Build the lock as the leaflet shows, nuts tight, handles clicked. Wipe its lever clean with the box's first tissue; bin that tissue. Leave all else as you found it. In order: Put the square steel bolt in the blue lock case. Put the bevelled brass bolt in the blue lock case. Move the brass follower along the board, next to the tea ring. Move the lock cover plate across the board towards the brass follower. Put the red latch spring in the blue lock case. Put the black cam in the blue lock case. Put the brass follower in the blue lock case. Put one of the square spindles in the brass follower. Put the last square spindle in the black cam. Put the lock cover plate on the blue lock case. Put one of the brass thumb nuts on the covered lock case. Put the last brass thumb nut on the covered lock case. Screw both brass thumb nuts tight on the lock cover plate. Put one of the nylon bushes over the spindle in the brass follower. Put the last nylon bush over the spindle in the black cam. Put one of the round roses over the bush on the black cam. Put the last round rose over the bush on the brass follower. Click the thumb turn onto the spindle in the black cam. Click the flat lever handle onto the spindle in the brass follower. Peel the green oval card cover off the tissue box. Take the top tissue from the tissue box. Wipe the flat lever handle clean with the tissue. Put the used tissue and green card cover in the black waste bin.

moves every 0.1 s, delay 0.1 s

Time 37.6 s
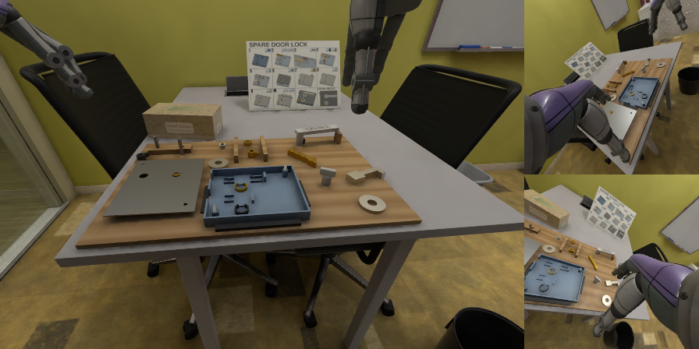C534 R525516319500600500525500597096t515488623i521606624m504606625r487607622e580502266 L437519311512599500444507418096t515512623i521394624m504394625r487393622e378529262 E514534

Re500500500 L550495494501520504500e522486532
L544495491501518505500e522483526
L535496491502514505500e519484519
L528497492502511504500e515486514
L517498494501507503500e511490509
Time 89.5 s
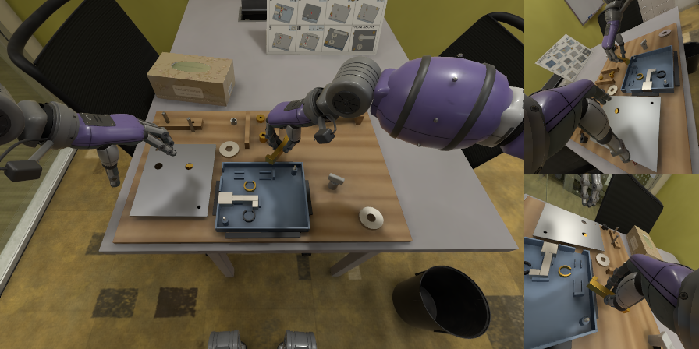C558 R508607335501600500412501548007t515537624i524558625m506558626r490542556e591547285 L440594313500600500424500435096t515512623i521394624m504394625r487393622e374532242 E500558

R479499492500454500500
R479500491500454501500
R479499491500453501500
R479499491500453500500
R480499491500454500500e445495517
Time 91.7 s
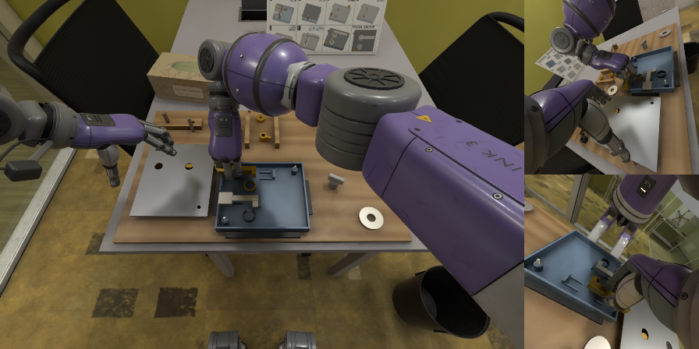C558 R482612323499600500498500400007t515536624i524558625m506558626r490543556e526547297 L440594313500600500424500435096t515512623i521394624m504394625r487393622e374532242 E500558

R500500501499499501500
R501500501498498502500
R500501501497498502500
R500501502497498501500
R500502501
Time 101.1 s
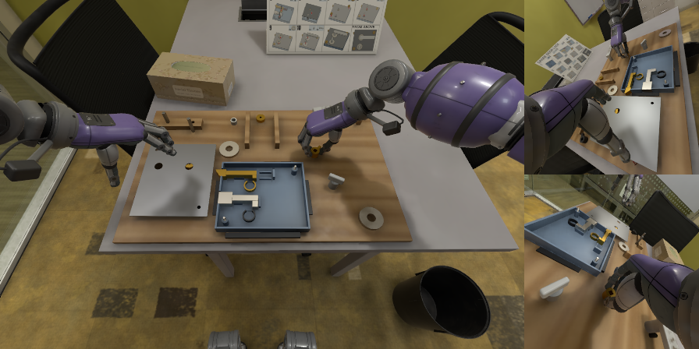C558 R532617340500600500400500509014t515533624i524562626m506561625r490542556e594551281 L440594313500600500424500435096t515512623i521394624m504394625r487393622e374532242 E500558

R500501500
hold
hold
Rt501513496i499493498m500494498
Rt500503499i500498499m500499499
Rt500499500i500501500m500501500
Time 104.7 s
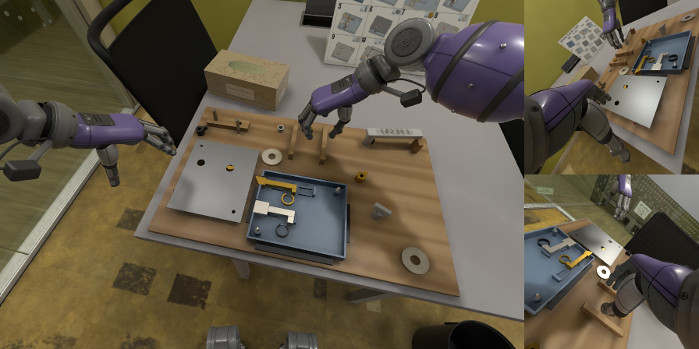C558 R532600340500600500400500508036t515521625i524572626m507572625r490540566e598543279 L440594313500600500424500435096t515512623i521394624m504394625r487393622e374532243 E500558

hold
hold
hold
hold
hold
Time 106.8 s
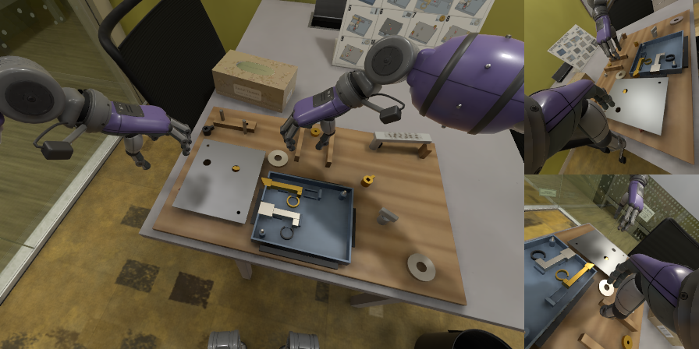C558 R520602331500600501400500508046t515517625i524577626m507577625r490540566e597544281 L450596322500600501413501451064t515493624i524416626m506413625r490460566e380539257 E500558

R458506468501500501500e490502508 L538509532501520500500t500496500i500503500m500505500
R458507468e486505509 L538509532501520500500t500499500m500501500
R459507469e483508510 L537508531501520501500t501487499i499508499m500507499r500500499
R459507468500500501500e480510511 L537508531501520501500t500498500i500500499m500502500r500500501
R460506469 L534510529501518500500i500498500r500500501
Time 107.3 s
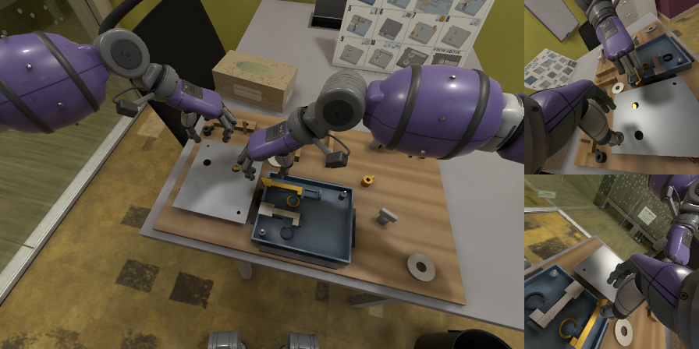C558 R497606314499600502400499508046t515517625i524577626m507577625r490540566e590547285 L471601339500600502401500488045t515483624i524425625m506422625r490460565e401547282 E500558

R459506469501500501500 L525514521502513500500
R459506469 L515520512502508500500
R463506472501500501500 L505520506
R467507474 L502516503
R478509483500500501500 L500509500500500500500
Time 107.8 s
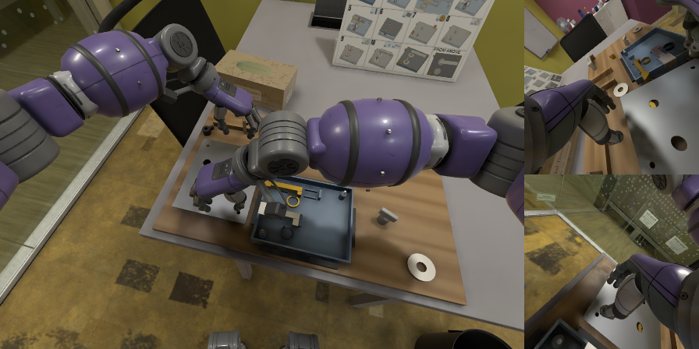C558 R475609297497600503400497508046t515517625i524577626m507577625r490540566e575556291 L483609349500600503400500510046t515483624i524423625m506423625r490460566e420552292 E500558

R490511492
R498508498
hold
hold
hold
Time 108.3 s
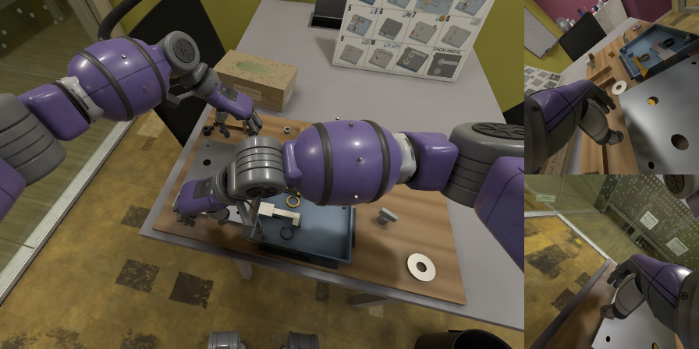C558 R469613292497600503400496508046t515517625i524577626m507577625r490540566e569561290 L483612349500600503400500510046t515483624i524423625m506423625r490460566e421553292 E500558

hold
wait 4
R500505500500501500500 L500505500500500501500
R500510501500502500500 L500511500
R500513502500502501500 L501515500e504503501
R500514503500502501500 L500515500
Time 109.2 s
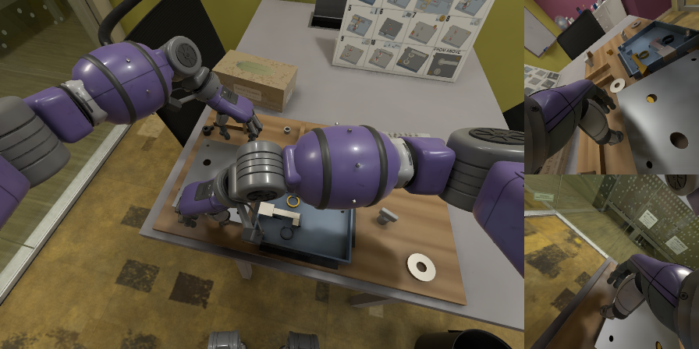C558 R469616292496600503401496510046t515517625i524577626m507577625r490540566e569562289 L483615349500600503400499510046t515483624i524423625m506423625r490460566e422554292 E500558

R500510503 L499510499
R500503504 L500504496
R501502505 L499501496
R502502506e501495502 L499501496
R502501505t497501500 L499501496
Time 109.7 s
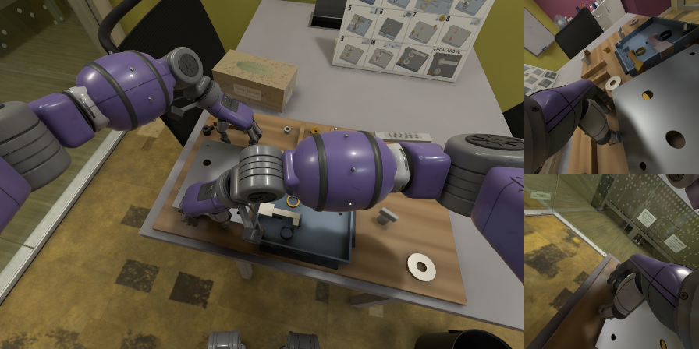C558 R469619294496600503401496511047t518516625i524577626m507577625r490540566e569564289 L483618347500600503400499510046t514483624i524422625m506423625r490460566e421555291 E500558

R502501505t495500500m499500500 L499501497
L499501497t503501500
Rt494500500m498499500
L499501498t504502500i501501500
Rt493500500m498498500 Lt505502501i502501500
Rt493500499 Lt506502501
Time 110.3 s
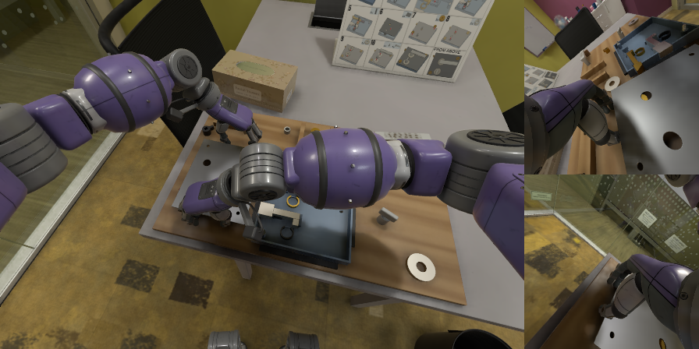C558 R469619294496600502401496511047t518517625i524577626m507579626r490540566e569563289 L482618347500600503400499510046t512483624i523422625m506423625r490460566e420555291 E500558

R501500505t492499499m498497499 L499499498
R501498505 L499498498t506502500
R502495505t492499499m498497499 L499496498t507502500
R502492505500501499500 L500494497498500500500
R501489505 L500493497t507501500i502501500
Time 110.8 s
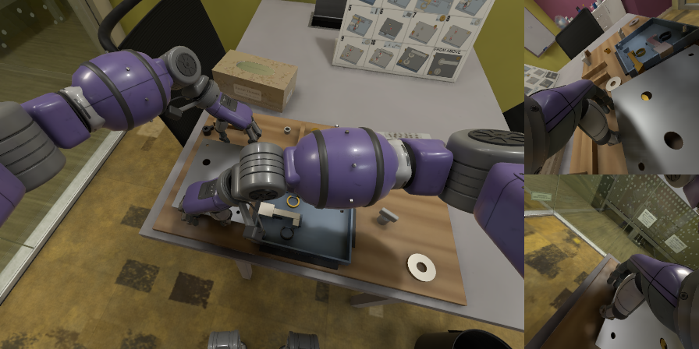C558 R470618294496600502401496511046t516517624i524577626m507578625r490540566e570562289 L482617347500600503400499509046t513484624i523423625m506423625r490460566e420554291 E500558

R501488505499500499500t493499500 L499493497498500499500
R501490505 L499494497t507501500
R501492506500501499500t493500500 L500496497498501500500t507501500
Rm498497499 L500498497t508501500
Rt492500499
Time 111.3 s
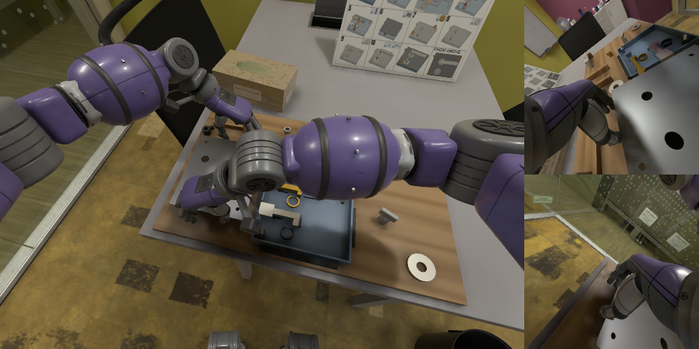C558 R469614294497600499401498511046t515516625i524577626m506578625r490540566e569560291 L482614347501600501400501509046t514484624i524423625m506423625r490460566e420553291 E500558

hold
L500500496
hold
Rm499497500 Lt508501501
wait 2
Lt509500500
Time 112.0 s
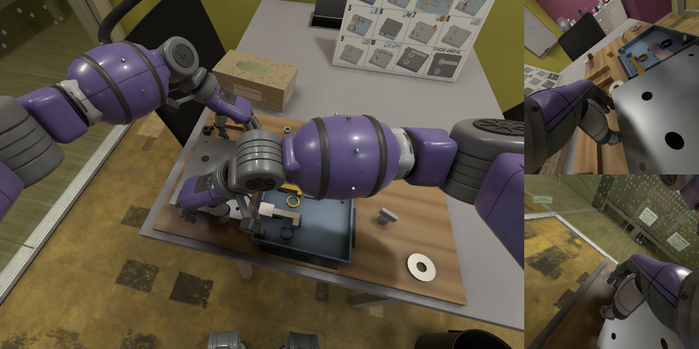C558 R469614294497600499401498511046t515516624i524577626m506577626r490540566e569560291 L482614347501600501400501510046t514484625i524423625m506423625r490460566e420553291 E500558

hold
Li502500500
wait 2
R501495506 L500498496i501500500
R502491506501500500500 L500494496
R502485506 L499489496498500501500
R502482506 L500485497
R504481507500500501500 L501484498499499501500
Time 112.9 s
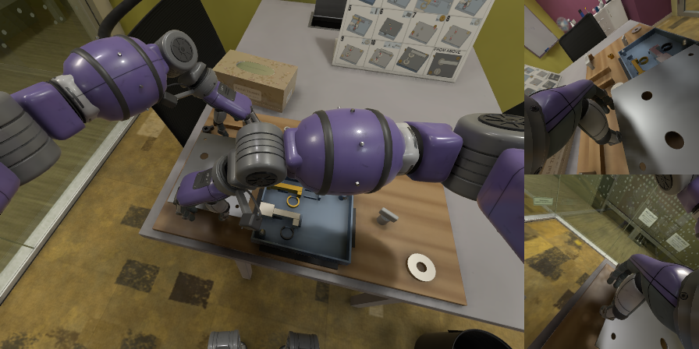C558 R469610294497600499401497511046t515516624i524577626m506577626r490540566e569558291 L482610347500600500400500509046t515484625i524423625m506423625r490460566e420552292 E500558

R509482508500498501500 L503485499499498501500
R519486511501494500500m499498499 L506490503498494501500t509500499
R529492514501491500500 L511495507498490500500
R535496516501489500500 L513498509499489500500
R537498517501488500500 L514499510500488500500
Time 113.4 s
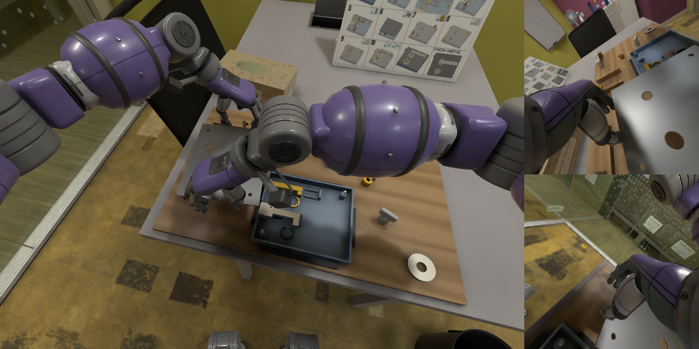C558 R479604297496600498400496500046t515516624i524577626m506577625r490540566e577552291 L486604351500600499400500498046t515484624i524423625m506423625r490460566e421549293 E500558

R537498518501488500500 L515500509499487500500t510500500e507496504
R538498518501487500500 L515500509499487500500
R538497519501487500500e519490491 L515500509500487500500t510500501i501499500
R537497519501488500500 L516501507500488500500
R537498519501488500500 L516500507499487500500
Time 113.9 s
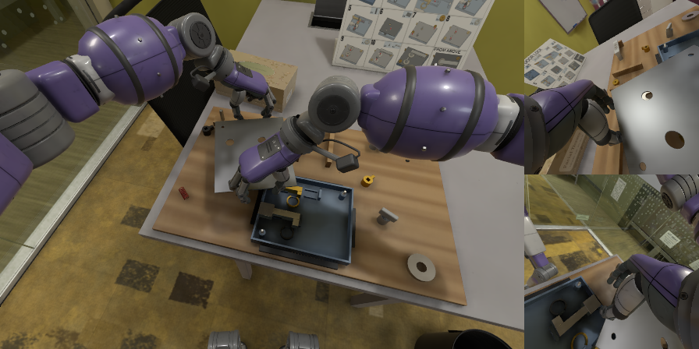C558 R499604304497600497403496477046t515516624i524577626m507577625r490540566e590547285 L493604358500600499403500475046t515484624i524423625m506423625r490460566e426548295 E500558

R536498520501487500500t493501500 L516500506499487500500
R536497521501487500500 L517499506500487500500
R536497521501487500500 L517499506500487500500i501500500
R536497521501487500500t493501499e503495499 L518499505500487499500t509501500
R535498521501488500500e501494501 L518500504500487499500
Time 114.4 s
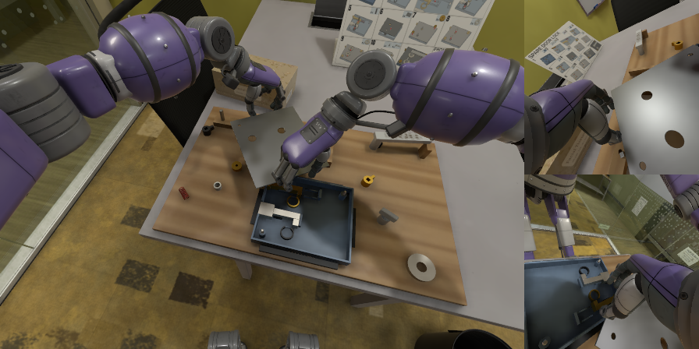C558 R519604312498600496411496454046t515516625i524577626m507577625r490540566e595546282 L500604363500600499412500452046t515483625i524422625m506423625r490460566e431547297 E500558

R534498521501487500500e498494504 L519500504499487500500i502501500
R533497522501487500500e495495506 L520499504499487500500
R532497522501487501500e493495507 L519499503500487499500
R532497522501487501500 L520499503500487499500
R531497522501487500500m498498500 L520499502500488499500i501500500
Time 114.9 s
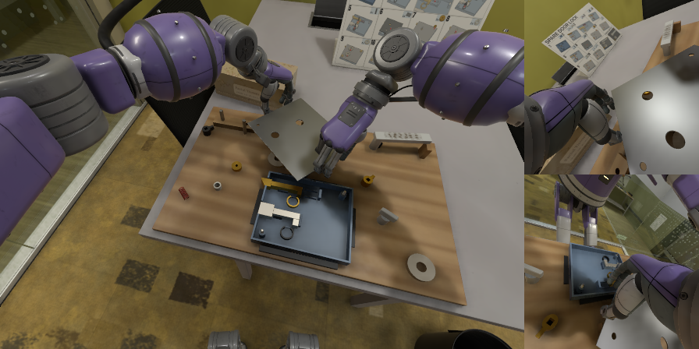C558 R539604322498600495425496434046t515516624i524577626m507577625r490540566e594544283 L507605367500600499427500432046t516484625i524423625m506423625r490460566e437545299 E500558

R531497523501487500500 L521499502500488499500
R529498522501488500500 L521499501500488500500
R525500520502489500500t494500499m498497499 L520501500500489500500i500500499
R515506514501492500500 L515507499500492499500e515500501
R504512508501496500500 L509513498e510503500
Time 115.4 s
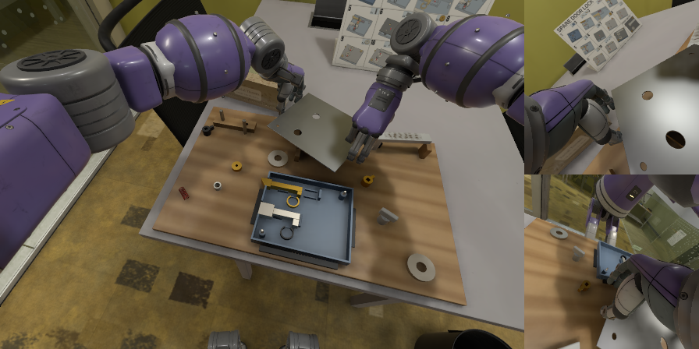C558 R556605332499600496441496420046t514516624i524577626m506577625r490540566e587543288 L515606369500600499443500418046t516484625i524423625m506423625r490460566e446544300 E500558

R498512504 L506513498t508500500i500500501
R497507502 L506508497
R497503502t495501500m499498500 L506503497
Lt507500499
Rt496501500 Li501500500
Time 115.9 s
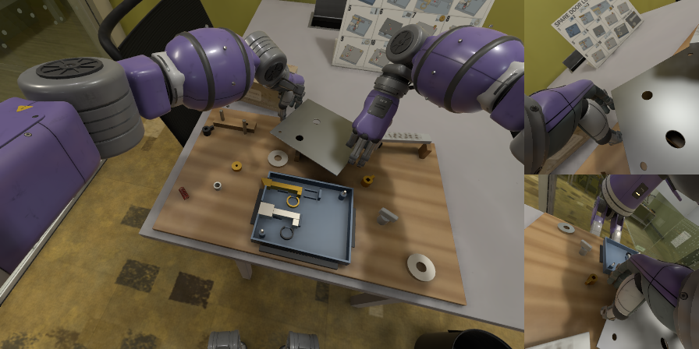C558 R557610333500600496442497418047t514516624i524577626m506577625r490540566e584545290 L516611370501600500444500417046t516484625i523423626m506423625r490460566e449546300 E500558

Rm500498499
Rt496501499 Lt507500500
Rt496501499 L505499497
Rt496501499
hold
Lt506500501
Rt496501500 Li501499500
hold
Lt506499500
Rm499499500
R496500502501500502500 L505500498499500500500
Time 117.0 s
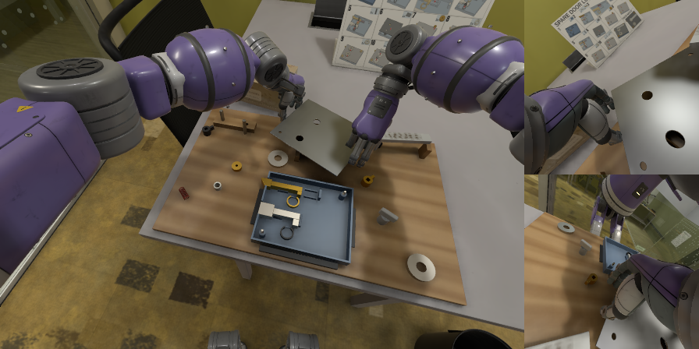C558 R557610333500600496442497418046t515516624i524577626m507577625r490540566e584545290 L516611369501600500444500417046t515484625i524422626m506423625r490460566e449546300 E500558

R496503502 L506503499500501501500t506500500i500500499
R496507501500501501500 L506507498
R496510501 L505510498
R496508502m498498500 L504509498i501500500
R496506502 L504507498
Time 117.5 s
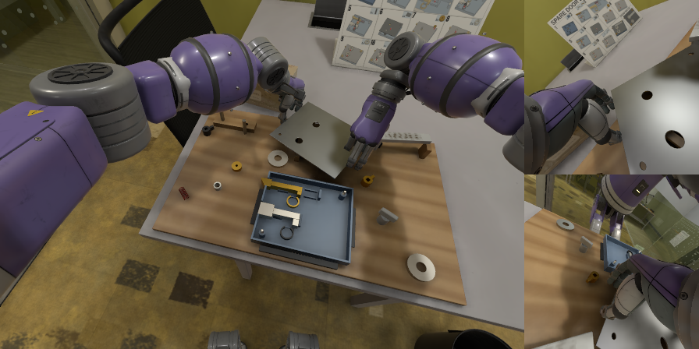C558 R557614333499600496441496419046t515516624i524577626m507578625r490540566e583547290 L516614370499600500443499418046t515483624i523422625m506423625r490460566e451548299 E500558

Rm498498499 Lt506501500
Li501501501
Rm499498499
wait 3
L505500497
hold
Rm499498500
Rt497500500 L505500497499500499500i500500499
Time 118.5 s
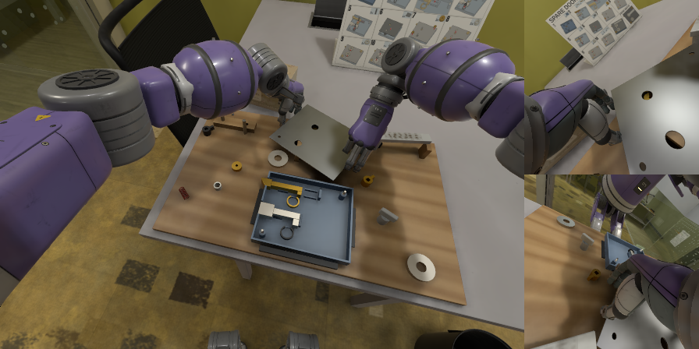C558 R557616333499600496442496419046t515516624i524577626m506578625r490540566e582548290 L516616370499600500443500418046t515484624i524423626m506423625r490460566e451549299 E500558

hold
hold
R499499501 L505499498i500500501
R500499499
R501499498 Li501500501
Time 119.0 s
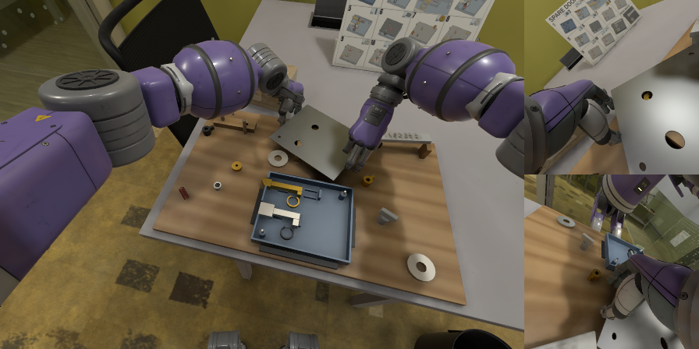C558 R557616333499600496442496419046t515516625i524577626m506577625r490540566e583548290 L516616370500600499443499417046t515484624i523423625m506423625r490460566e452549299 E500558

R502499497 Li501500500
R502498497
R502497498m500499500
R501492499 L500500501t503499500
R502486498500502501500t500500499e510490497 L498500502
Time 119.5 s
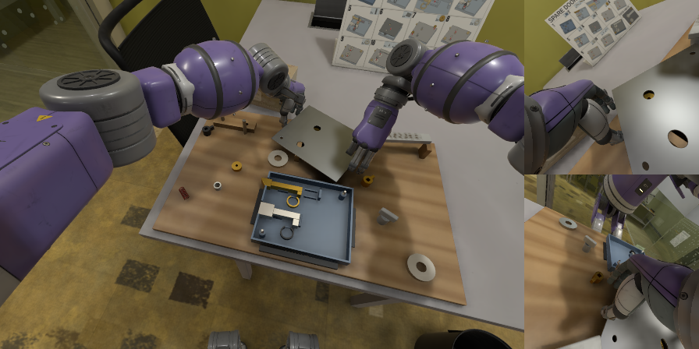C558 R559615331499600496441496419046t513516624i524577626m505576625r490540566e585548288 L517616369500600499443499418047t518484625i524423626m506423625r490460566e452549299 E500558

R508480493501511500500m501501500 L497499503t501499500
R516476485501522499500t502500500 L496499504t499499500
R523473477501533499500 L496499504t496500500
R526473474501540499500m500501500 L497498503t496500500
R525475475501538499500 L498493502t497500500
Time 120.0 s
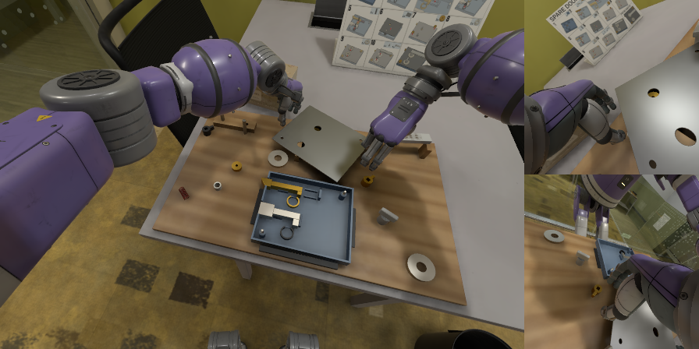C558 R565604325499600499420498440046t514516624i524577626m507577625r490540566e602542276 L515616371500600499443499418046t518484625i524423626m506423625r490460566e452549299 E500558

R521479479500531500500t501500500 L499486501
R514486486500522500500 L499475500
R508493492500513500500 L496467497
R504496496500506500500 L487467489500502500500e468480503
Re501496499 L477475478500504500500t500497500i499504500m500503500
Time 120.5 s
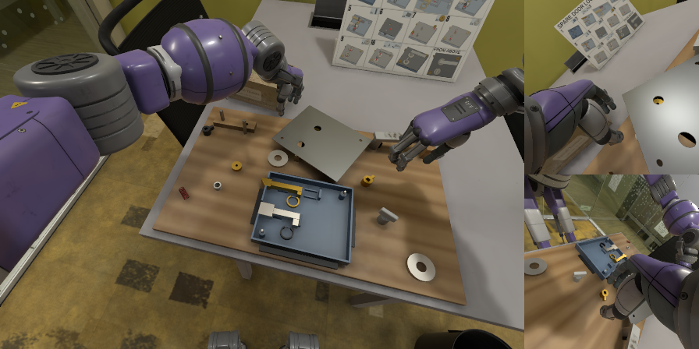C558 R574594316500600500401500488046t515516624i524577626m506577625r490540566e618535253 L514605371500600499443500418046t515484624i524423626m506423625r490460566e447544300 E500558

L468487470500505500500t500495500i499506500m500505500
L462496464499506500500i500506500m500505500
L460501462499507500500t500496500m500504500
L461501462499507500500t500490498i500505499m500505499r500500499
L461501462499507500500t499499500i500501500m500501500e452495476
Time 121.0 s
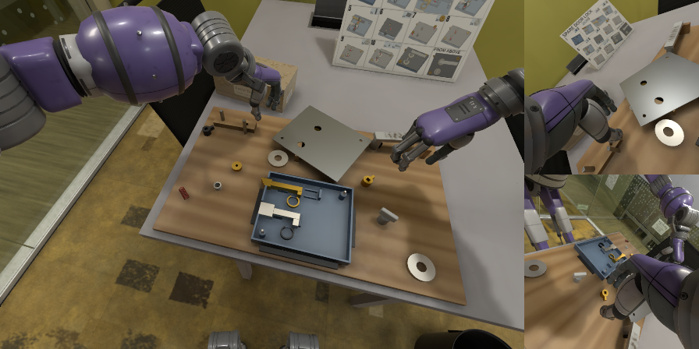C558 R575594315500600500401500489046t515516624i524577626m506577625r490540566e618534253 L497598355500600500436500423035t516479625i524429626m506428625r490460566e420540295 E500558

L461501463499506500500t499501500i500499500
L460501462499506501500
L461501462499507500500t500501500r500500501
L461501462499507500500
L461501462499506500500
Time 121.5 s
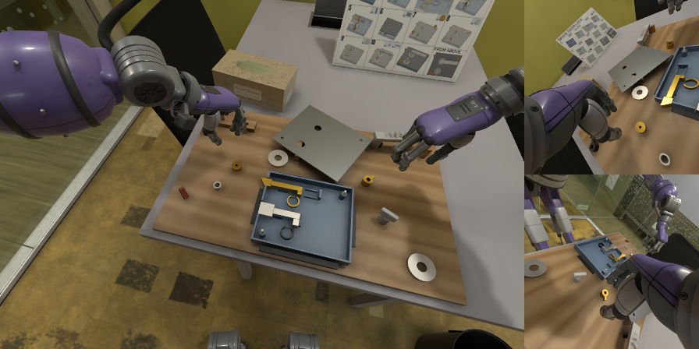C558 R575594315500600500401500489046t515516624i524577626m506577625r490540566e618534253 L476598334500600500427500432032t515477624i524430625m506430625r490460566e395537279 E500558

L461502463499507500500
L461503464500507500500
L469509470500505500500e480492464
L477516477499503500500
L486523487499502500500
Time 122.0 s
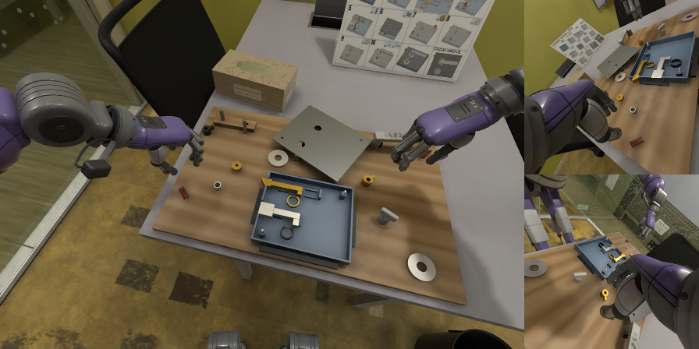C558 R575594316500600500401500489046t515516624i524577626m506577625r490540566e618534253 L456600315500600501420501440032t515477624i524430625m506430625r490460566e379534257 E500558

L494527495
L498523499
L499515500
L499508500
L500503499
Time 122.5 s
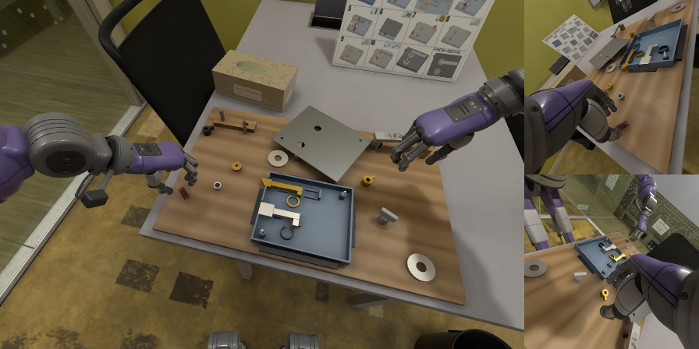C558 R575594315500600500401500489046t515516624i524577626m506577625r490540566e618534253 L452612312500600500419500442032t515477624i524430625m506430625r490460566e378537254 E500558

hold
hold
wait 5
L500504501
L499508501
L499512501500499500500
